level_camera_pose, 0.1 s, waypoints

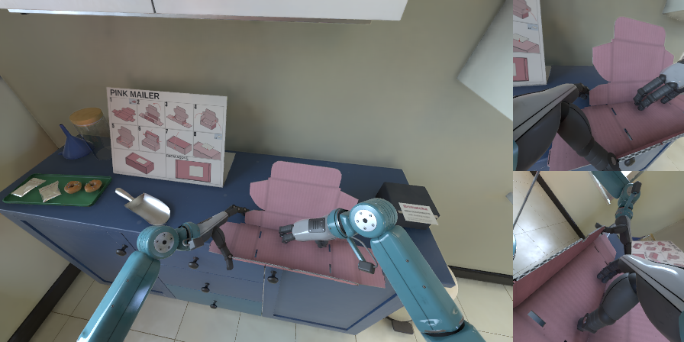R 126 545 287, 2 98 22, -98 -2 18, 81, tips 13 -2 124, 19 94 125, 4 94 125. L -39 547 298, 73 67 -15, -20 0 -98, 96, tips 16 36 106, 21 -130 107, 4 -130 109. Base. Head 10 44. Camera 1361, 0 69 72, 100 0 0
R531636322502598522402498518081t500500500i500500500m500500500 L490637325573567485480500402096t500500500i500500500m500500500 B500500500 E500500

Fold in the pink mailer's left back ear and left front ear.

R532640321501598521401497516077t503504501i502500500 L491637325573567485480500402096t500495505i500507505m500505505 E501501
